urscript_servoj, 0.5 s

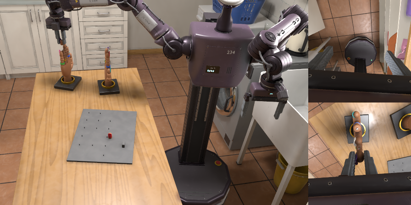R joints 10 138 -102 58 -16 80 -105, -42 -785 1147, 0 4 -100, 16 99 4, 17. L joints 143 -1 -135 68 -77 64 143, 538 61 1184, 0 0 -100, 0 -100 0, 110. Torso joints 705. Base. Camera 1379 -353 1829, -81 3 -59, 0 100 6
servoj([0.1825, 2.4002, -1.7777, 1.0100, -0.2848, 1.3991, -1.8406]) # right
rq_move(214) # right
servoj([2.4918, -0.0109, -2.3494, 1.1804, -1.3478, 1.1206, 2.4997]) # left
rq_move(0) # left
set_torso([0.705])
set_base([0.000, 0.000, 0.0000])

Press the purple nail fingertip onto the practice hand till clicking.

servoj([0.2058, 2.3910, -1.7803, 1.0388, -0.2837, 1.3548, -1.8368]) # right
rq_move(255) # right
set_base([0.000, 0.000, -0.0004])
